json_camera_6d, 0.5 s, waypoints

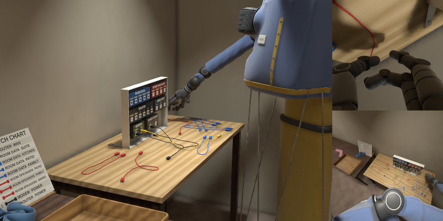R 34 -18 2896, -62 67 41, -71 -27 -64, 0, tips 0 -29 170, 15 13 178, -15 -25 119. Base. Camera 1573, 0 -97 -23
{"arm": {"position": [0.034, -0.018, 2.896], "rotation": [0.318, 0.692, -0.648, -0.714, -0.275, -0.644], "gripper": 0.000, "thumb": [0.000, -0.029, 0.170], "index": [0.015, 0.013, 0.178], "middle": [-0.015, -0.025, 0.119]}, "base": [0.000, 0.000, 0.000]}

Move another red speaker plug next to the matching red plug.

{"arm": {"position": [0.061, 0.008, 2.793], "rotation": [0.719, 0.597, -0.356, -0.286, -0.212, -0.934], "gripper": 0.001, "thumb": [0.000, -0.030, 0.170], "index": [0.015, 0.013, 0.178], "middle": [-0.015, -0.025, 0.119]}, "base": [0.000, 0.000, 0.000]}
